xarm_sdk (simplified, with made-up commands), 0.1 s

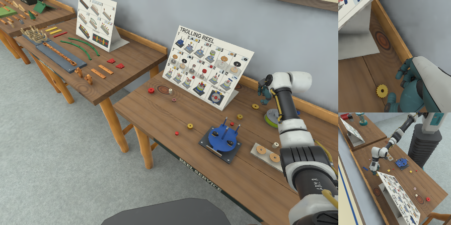R 552 -562 912, 0 0 -100, 97 -26 0, 19, tips 17 23 107, 17 70 108, 7 44 74, -10 40 66, -21 39 60. Base. Camera 76 -19 1483, 63 -11 -77, -18 -98 0
arm.set_servo_cartesian([551.5, -561.9, 912.2, 179.9, -0.3, 74.9])
arm.set_gripper_position(166)
arm.move_thumb(17.1, 23.3, 106.7)
arm.move_index(16.9, 70.5, 108.0)
arm.move_middle(6.6, 43.8, 74.2)
arm.move_ring(-9.7, 39.9, 66.1)
arm.move_little(-21.3, 39.4, 59.5)
base.move(0.0, 0.0, 0.0)

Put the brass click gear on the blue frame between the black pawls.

arm.set_servo_cartesian([551.8, -562.9, 887.9, 179.9, -0.2, 74.8])
arm.set_gripper_position(242)
arm.move_thumb(16.3, 17.5, 106.7)
arm.move_index(16.2, 76.2, 107.9)
arm.move_middle(6.6, 43.8, 74.4)
arm.move_little(-21.1, 39.5, 59.5)
base.move(0.1, 0.0, 0.0)
